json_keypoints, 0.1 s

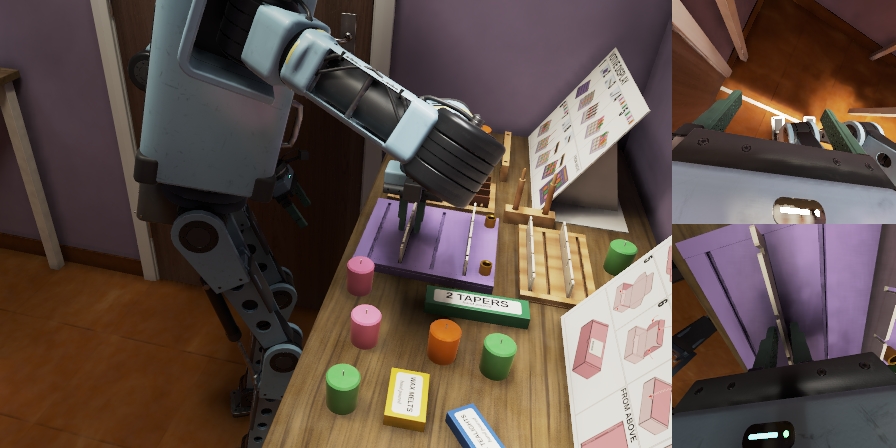R 304 -189 841, 0 1 -100, 91 -41 0, 20. L 138 196 638, 52 -16 -84, -18 -98 7, 110. Base. Camera 4 -1076 1447, 14 82 -55, 99 -15 3
{"right": {"points": [304.2, -190.9, 961.4, 285.8, -181.2, 841.5, 322.5, -197.7, 841.4]}, "left": {"points": [75.2, 214.8, 738.3, 125.9, 131.9, 642.4, 149.7, 259.4, 632.9]}, "base": [0.0, 0.0, 0.000]}

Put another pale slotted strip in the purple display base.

{"right": {"points": [304.1, -191.1, 971.4, 285.8, -181.2, 851.5, 322.5, -197.7, 851.4]}, "left": {"points": [75.2, 214.9, 738.2, 125.8, 132.0, 642.4, 149.6, 259.4, 632.9]}, "base": [0.0, 0.1, 0.000]}
